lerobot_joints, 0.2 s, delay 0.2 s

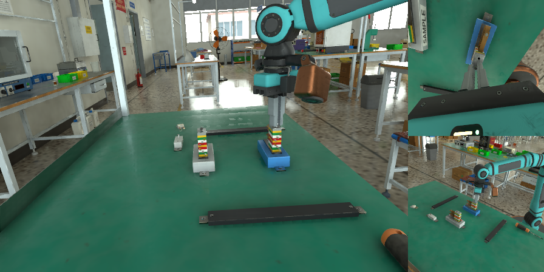R joints 25 7 98 0 75 -156, 660 -274 114, 0 0 -100, -75 -66 0, 8. Base. Camera 714 396 314, 18 -93 -33, -98 -17 -6
{"j1.pos": 24.6, "j2.pos": 6.6, "j3.pos": 98.0, "j4.pos": 0.0, "j5.pos": 75.2, "j6.pos": -155.9, "grip.pos": 7, "forward.pos": 0.0, "left.pos": 0.0, "turn_left.pos": 0.0}

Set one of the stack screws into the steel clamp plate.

{"j1.pos": 24.6, "j2.pos": 6.6, "j3.pos": 97.8, "j4.pos": 0.1, "j5.pos": 75.5, "j6.pos": -155.9, "grip.pos": 21, "forward.pos": 0.0, "left.pos": 0.0, "turn_left.pos": 0.0}
